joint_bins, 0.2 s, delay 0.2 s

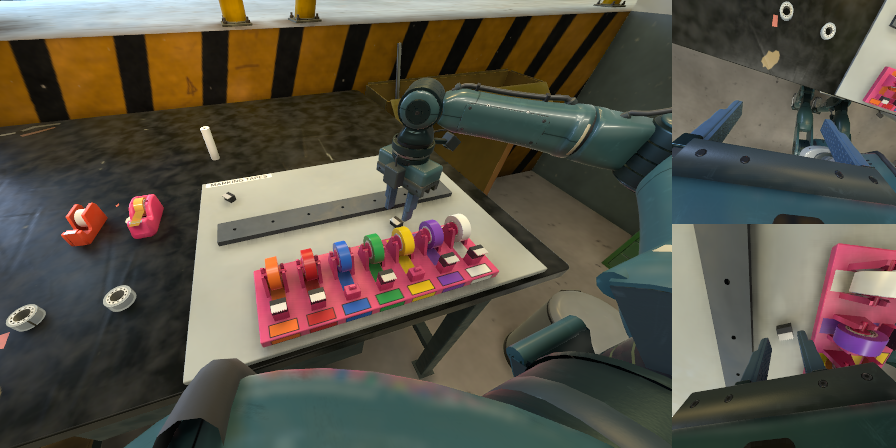R joints 90 64 -88 109 91 -92 -59, 431 -301 64, 0 0 -100, -97 -24 0, 37. L joints 12 127 19 113 -43 100 -150, 289 337 312, 0 0 -100, 0 -100 0, 110. Torso joints 266. Base. Head -22 45. Camera 105 -30 417, 66 -26 -70, -37 -93 0

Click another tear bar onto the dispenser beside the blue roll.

123 128 126 128 124 133 128 87 128 128 128 128 128 128 128 255 128 128 128 128 128 128
